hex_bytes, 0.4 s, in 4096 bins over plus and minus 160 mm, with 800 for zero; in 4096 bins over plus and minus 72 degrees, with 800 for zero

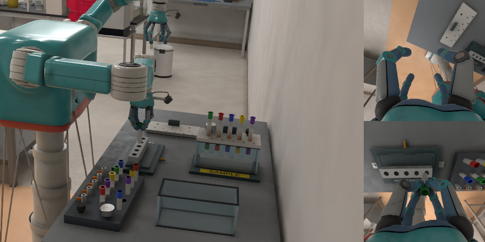R -94 582 1456, -1 100 -1, -80 -1 -60, 11, tips 0 -11 123, 12 0 123, 0 14 123, -12 0 123. L -78 387 1970, -1 100 0, 89 1 -46, 71, tips 0 42 123, 42 0 123, 0 -42 123, -42 0 123. Base. Camera 1555, 3 36 93, 100 -8 0

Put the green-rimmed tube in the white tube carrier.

4865038BE8058057F2FFF800800800800800800800800800800800800800800800800800800700800800800800800800800800800800800800800800800
